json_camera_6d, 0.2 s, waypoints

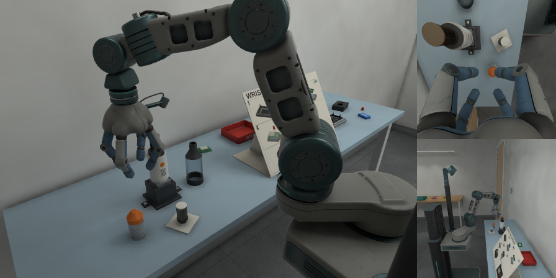R -180 58 685, 2 89 46, -12 46 -88, 53, tips 0 -36 157, 36 0 157, 0 36 158, -36 0 157. Camera 1322, -3 -89 -46
{"arm": {"position": [-0.180, 0.058, 0.685], "rotation": [0.992, 0.041, -0.117, -0.123, 0.461, -0.879], "gripper": 0.053, "thumb": [0.000, -0.036, 0.157], "index": [0.036, 0.000, 0.157], "middle": [0.000, 0.036, 0.158], "ring": [-0.036, 0.000, 0.157]}}

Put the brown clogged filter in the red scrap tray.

{"arm": {"position": [-0.171, 0.011, 0.699], "rotation": [0.979, 0.065, -0.191, -0.199, 0.457, -0.867], "gripper": 0.053, "thumb": [0.000, -0.036, 0.157], "index": [0.036, 0.000, 0.157], "middle": [0.000, 0.037, 0.158], "ring": [-0.037, 0.000, 0.157]}}
